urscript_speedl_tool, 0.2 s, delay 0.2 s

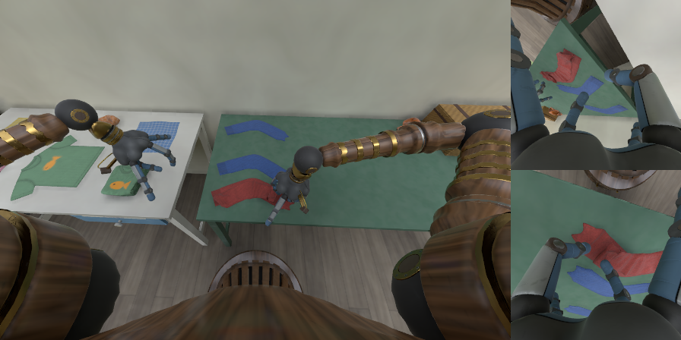R 127 678 319, -9 99 6, -84 -11 54, 34, tips 0 -27 178, 146 0 157, 0 27 178, -146 0 157. L -363 558 393, 43 90 4, -90 43 -8, 51, tips 0 35 179, 146 0 157, 0 -35 179, -146 0 158. Base. Head 0 56. Camera 1547, 0 83 56, 100 0 0

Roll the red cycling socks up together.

speedl(in_tool([0.011, -0.031, 0.038, 0.12, 0.01, 0.00]), a=5) # right
rq_move(223) # right
set_thumb([0.000, 0.001, -0.005]) # right
set_index([-0.005, 0.000, 0.005]) # right
set_middle([0.000, -0.005, -0.005]) # right
set_ring([0.007, 0.000, 0.006]) # right
speedl(in_tool([0.000, 0.000, 0.000, 0.00, 0.00, 0.00]), a=5) # left
rq_move(189) # left
set_thumb([0.000, 0.000, 0.000]) # left
set_index([0.000, 0.000, 0.000]) # left
set_middle([0.000, 0.000, 0.000]) # left
set_ring([0.000, 0.000, 0.000]) # left
set_base([0.000, 0.000, 0.00])
set_head([0.00, 0.00])
